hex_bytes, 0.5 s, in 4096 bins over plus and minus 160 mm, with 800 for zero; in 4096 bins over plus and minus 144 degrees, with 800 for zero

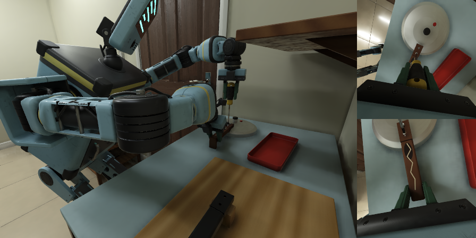R 147 306 617, 29 88 37, 78 0 -62, 32. L 233 153 725, 0 100 0, 89 0 -46, 33. Base. Camera 349, -1 33 94, 100 3 0

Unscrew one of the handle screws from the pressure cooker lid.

800800800800800800FFF7FA8057DC8087FFB0CFFF800800800
